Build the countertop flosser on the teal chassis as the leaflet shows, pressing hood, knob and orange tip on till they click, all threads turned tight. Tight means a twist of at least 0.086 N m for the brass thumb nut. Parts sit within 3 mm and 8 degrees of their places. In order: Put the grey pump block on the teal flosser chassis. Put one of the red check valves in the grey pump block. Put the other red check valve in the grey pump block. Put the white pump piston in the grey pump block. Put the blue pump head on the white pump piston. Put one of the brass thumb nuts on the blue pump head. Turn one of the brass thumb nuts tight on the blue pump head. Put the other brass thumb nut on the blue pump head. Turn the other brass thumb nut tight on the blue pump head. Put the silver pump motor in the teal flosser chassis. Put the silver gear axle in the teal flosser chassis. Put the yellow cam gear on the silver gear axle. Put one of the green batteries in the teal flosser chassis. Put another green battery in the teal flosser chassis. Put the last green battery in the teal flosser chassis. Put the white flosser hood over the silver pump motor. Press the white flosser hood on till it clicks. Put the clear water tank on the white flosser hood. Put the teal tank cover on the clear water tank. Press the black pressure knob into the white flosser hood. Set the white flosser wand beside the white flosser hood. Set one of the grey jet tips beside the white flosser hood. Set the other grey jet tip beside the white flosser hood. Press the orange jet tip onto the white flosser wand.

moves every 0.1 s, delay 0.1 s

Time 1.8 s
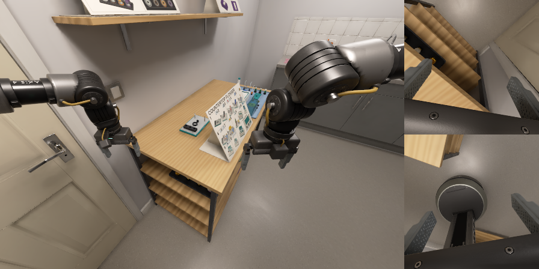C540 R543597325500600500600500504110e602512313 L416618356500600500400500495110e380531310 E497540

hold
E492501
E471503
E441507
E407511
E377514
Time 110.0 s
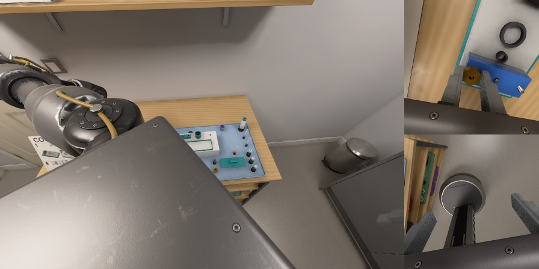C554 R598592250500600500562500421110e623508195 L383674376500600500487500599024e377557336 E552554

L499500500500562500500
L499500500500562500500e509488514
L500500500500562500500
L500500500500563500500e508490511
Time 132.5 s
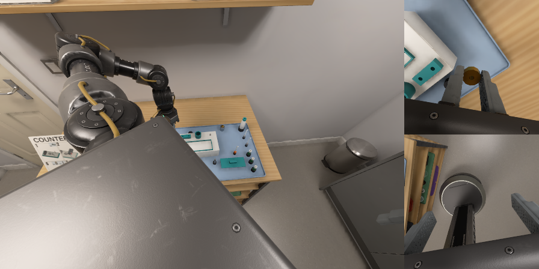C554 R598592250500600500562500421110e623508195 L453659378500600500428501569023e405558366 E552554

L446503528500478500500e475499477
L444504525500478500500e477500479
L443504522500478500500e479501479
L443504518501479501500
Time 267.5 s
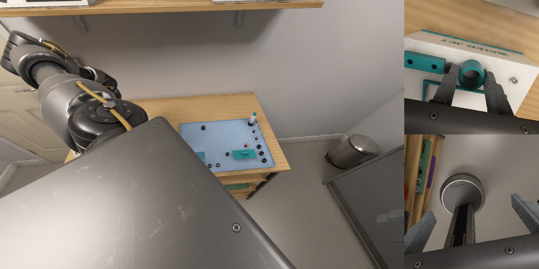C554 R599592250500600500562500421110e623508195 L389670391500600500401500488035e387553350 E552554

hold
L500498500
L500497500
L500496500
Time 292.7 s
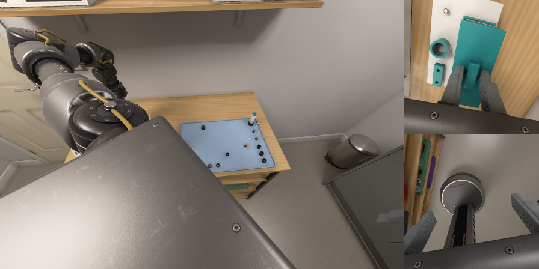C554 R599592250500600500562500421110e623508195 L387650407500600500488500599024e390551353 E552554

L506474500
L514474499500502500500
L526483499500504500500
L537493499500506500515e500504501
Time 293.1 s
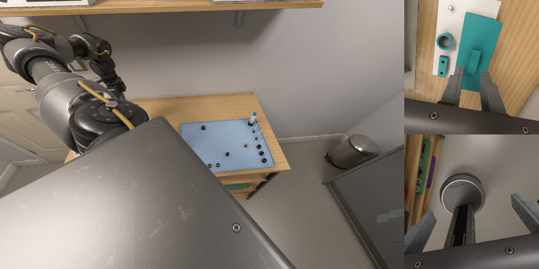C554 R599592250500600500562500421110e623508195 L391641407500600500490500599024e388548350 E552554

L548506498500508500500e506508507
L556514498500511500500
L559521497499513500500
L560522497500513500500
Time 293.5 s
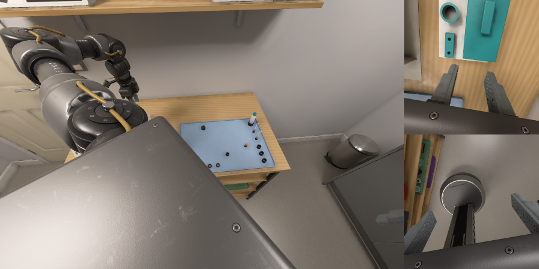C554 R599592250500600500562500421110e623508195 L409643406500600500501500600039e389550352 E552554

L560523497500513500500
L560523497500513500500
L559522497500513499500
L559522498500513499500
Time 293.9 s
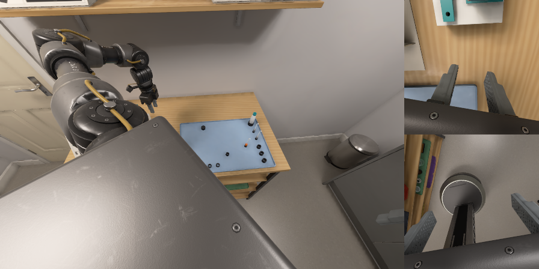C554 R599592250500600500562500421110e623508195 L431652405499600500518500598039e398554361 E552554

L560523497500514500500
L560523497500513500500
L560522497500513500500
L560522497500513499500
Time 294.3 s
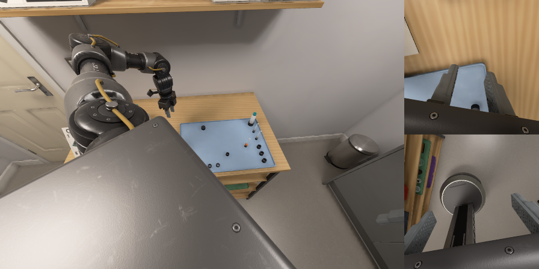C554 R599592250500600500562500421110e623508195 L454661404500600500535500594039e411560370 E552554

L559522497500513500500e546517519
L559523497500513500500e549517517
L560522498500514500500e552516515
L558523498500513500500
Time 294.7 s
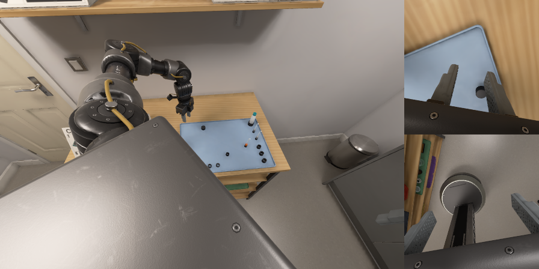C554 R599592250500600500562500421110e623508195 L476670403500600500551500586039e429567378 E552554

L556525498500512500500
L548526497501509500500
L533524498501506500500
L518519499
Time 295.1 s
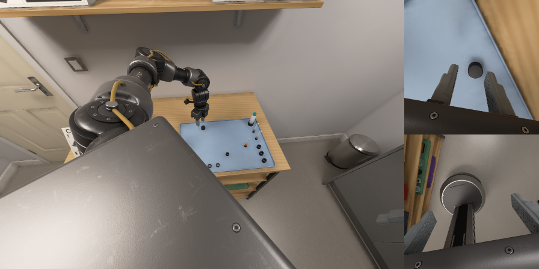C554 R598592250500600500562500421110e623508195 L496679402500600500562500578039e448574381 E552554

L505512500
L501505500500500499500
hold
hold
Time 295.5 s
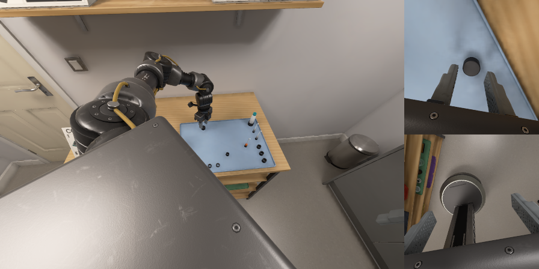C554 R599592250500600500562500421110e623508195 L499683402500600500564500577039e454578381 E552554

hold
L500508500
L499516500
L499520499
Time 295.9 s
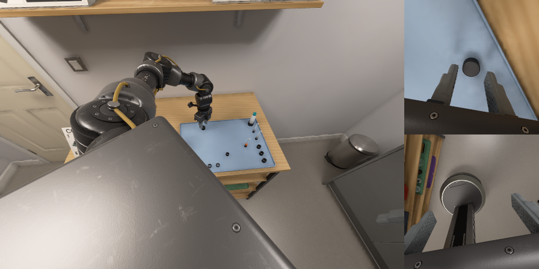C554 R599592250500600500562500421110e623508195 L499685402500600500563500577039e454578381 E552554

L500516500
L500509499
hold
L500500500
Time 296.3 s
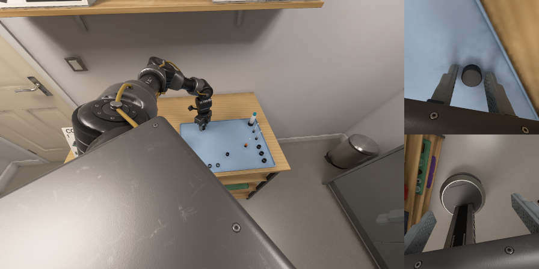C554 R599592250500600500562500421110e623508195 L498690402500600500564500577039e456582379 E552554

L500500500500500500478
hold
hold
hold
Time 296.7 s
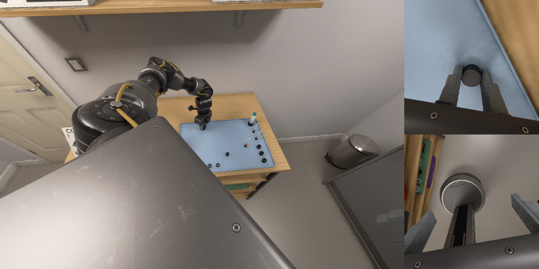C554 R599592250500600500562500421110e623508195 L499690402500600500564500577027e456582380 E552554

hold
L500500500
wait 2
L498491500
L494482499
L483472498500502500500
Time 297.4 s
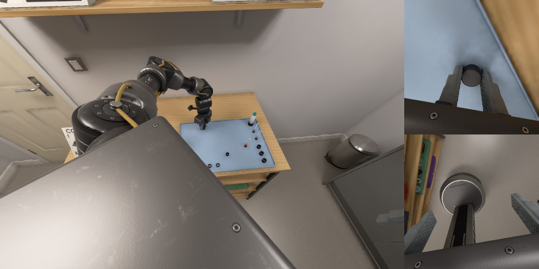C554 R598592250500600500562500421110e623508195 L498689402500600500564500577027e456582380 E552554

L471467496500505500500
L459465496500507500500
L451465495500509500500
L447468494500510500500
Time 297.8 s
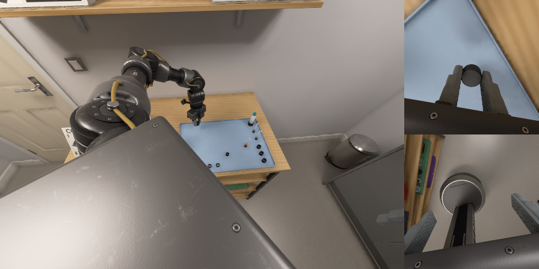C554 R598592250500600500562500421110e623508195 L487676401500600500568500573027e443574380 E552554

L446469494499511500500
L447470494499510500500
L447470494499510500500
L446470494500510500500
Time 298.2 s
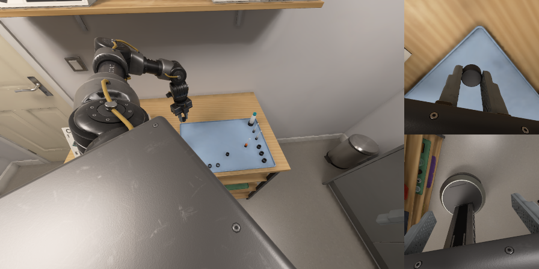C554 R599592250500600500562500421110e623508195 L467665398500600500578500563027e423565376 E552554

L445472494500511500500
L444474494500511501500
L445475494500510500500
L443477494500510500500e460486468
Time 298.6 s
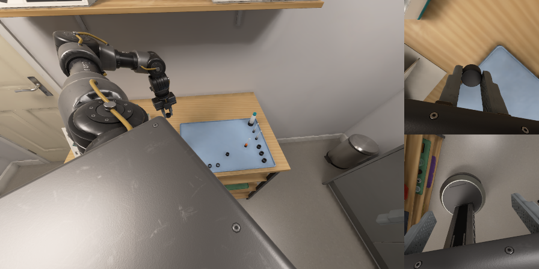C554 R599592250500600500562500421110e623508195 L446654396500600500586500551027e405557366 E552554

L442479494500510500500e463488466
L442482494500510500500e469491467
L440484493500510501500
L440488493500511501500
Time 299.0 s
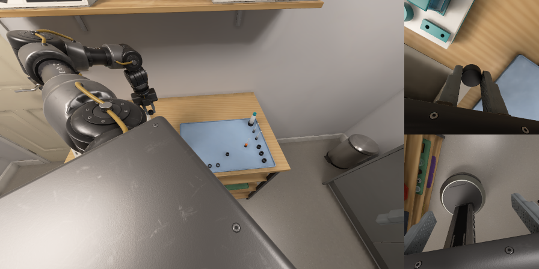C554 R599592250500600500562500421110e623508195 L424647394500600500592499540027e390552354 E552554

L439491494500511500500
L438495494500510500500e483490475
L439497494500510500500e486492478
L440499494500510500500e488492480
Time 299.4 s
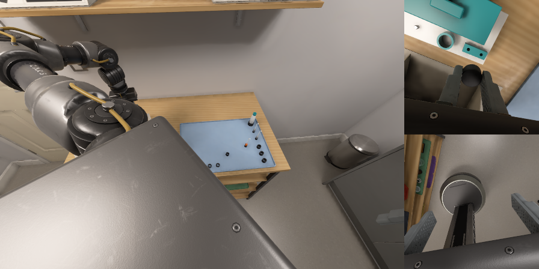C554 R599592250500600500562500421110e623509195 L401644392500600500596500527027e382547343 E552554

L440501494500510500500e492492485
L443504494500509501500e494495489
L450507495500507501500
L465510496
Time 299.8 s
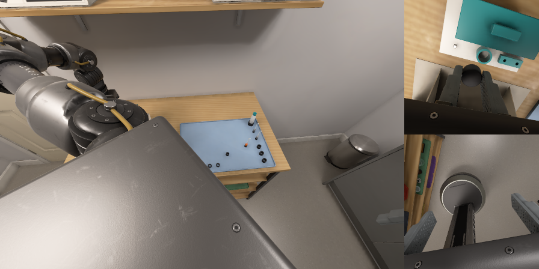C554 R599592250500600500562500421110e623508195 L379644390500600500599500514027e378544337 E552554

L481512498501502500500
hold
L499504500
hold
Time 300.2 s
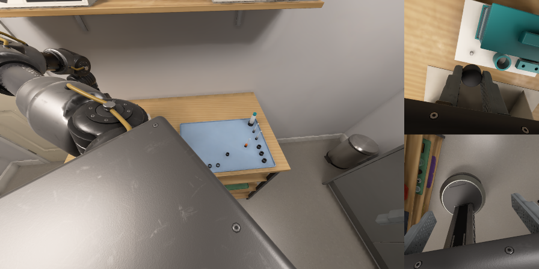C554 R599592250500600500562500421110e623508195 L372648389500600500599500512027e378546336 E552554

hold
hold
L500506500
L500514500
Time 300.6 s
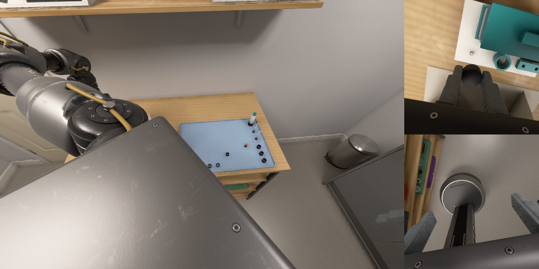C554 R599592250500600500562500421110e623508195 L372648389500600500599500512027e378546336 E552554

L500525500
L500532500
L501536501
L500533500
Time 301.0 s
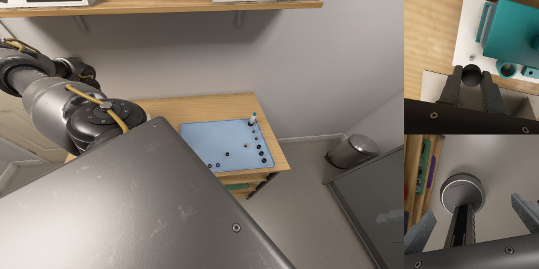C554 R599592250500600500562500421110e623508195 L372658389500600500599500512027e379550339 E552554

L500526500e504517507
L500517499
L500508500
hold
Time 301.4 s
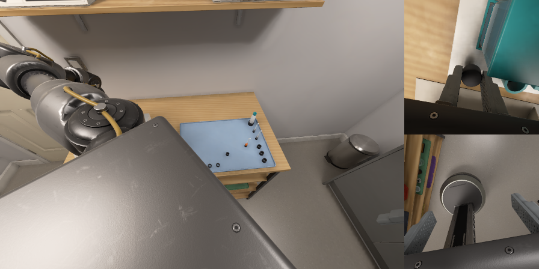C554 R599592250500600500562500421110e623508195 L372667389500600500599500512027e381555342 E552554

hold
hold
L500503500
L500506499
L501508499
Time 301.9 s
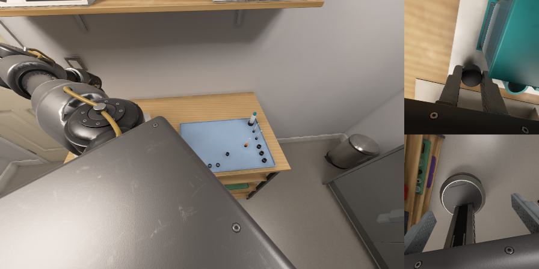C554 R599592250500600500562500421110e623508195 L372667389500600500599500512027e382556343 E552554

L500507499
L500507500
L500508500
L501506500
